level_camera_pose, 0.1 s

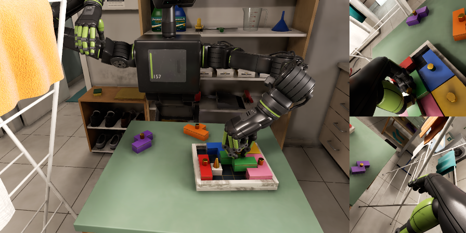R -278 165 838, 0 100 0, -10 0 -100, 96, tips 15 -12 123, 21 106 124, 4 106 125, -13 107 122, -28 104 102. L 162 379 502, 2 100 -3, 100 -2 -6, 7, tips 15 -32 124, 24 -54 125, 6 -54 125, -11 -42 57, -22 -41 52. Base. Camera 446, -1 47 88, 100 2 0
R430541459500600500490500400096t500500500i500500500m500500500r500500500l500500500 L541595375502600497600498494007t500500500i500500500m500500500r500500500l500500500 B500500500

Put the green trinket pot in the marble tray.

L541596375502600497600498494000t501494498i499503499m501503499
